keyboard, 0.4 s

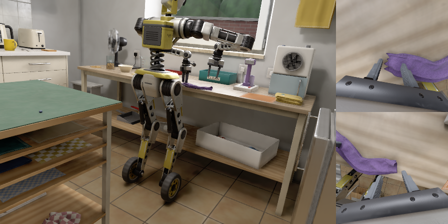R 350 234 1857, -9 99 6, 99 10 -10, 52. L 163 317 2037, 1 100 -4, 36 -4 -93, 50. Base. Camera 1121, 2 28 96, 100 -8 0

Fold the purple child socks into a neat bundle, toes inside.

R> d19 r3 s7 k1 e9 L> f8
